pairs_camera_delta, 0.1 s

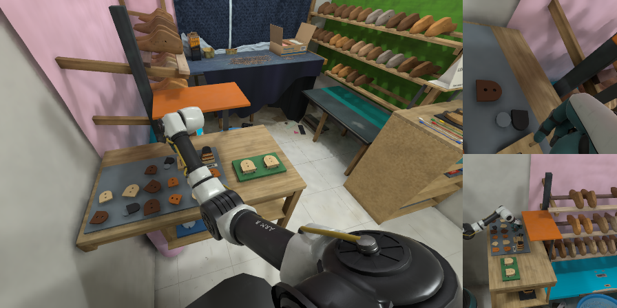R -221 -9 760, 0 72 69, -77 -44 46, 7, tips 15 31 125, 15 63 125, 6 43 75, -10 40 66, -21 39 60. Base. Head -31 44. Camera 624, 0 -72 -69

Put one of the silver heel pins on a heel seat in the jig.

position x=-1 y=+12 z=+12 grip=+1 thumb thumb_x=+0 thumb_y=-1 thumb_z=+0 index index_x=-1 index_y=+0 index_z=+0 middle middle_x=+0 middle_y=+0 middle_z=+0 little little_x=+0 little_y=+0 little_z=+0 | base forward=+0 left=+0 turn_left=+0.0
